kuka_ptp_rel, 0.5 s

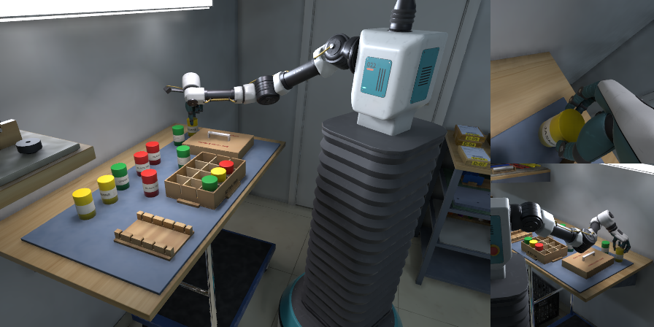R joints 23 52 56 10 -93 93, 319 -744 84, 0 0 -100, -50 -87 0, 43, tips 15 16 124, 24 74 125, 6 74 125, -10 40 59, -21 40 54. Torso joints 446. Base. Camera 962 550 603, -53 -71 -46, -81 59 1

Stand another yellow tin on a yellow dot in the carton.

PTP_REL {A1 -0.84, A2 2.43, A3 4.63, A4 2.47, A5 -3.94, A6 -0.35}
GRIP(28.7)
SET_ring({ring_x -0.9, ring_y 1.7, ring_z -1.4})
SET_little({little_x -0.4, little_y 1.3, little_z -0.9})
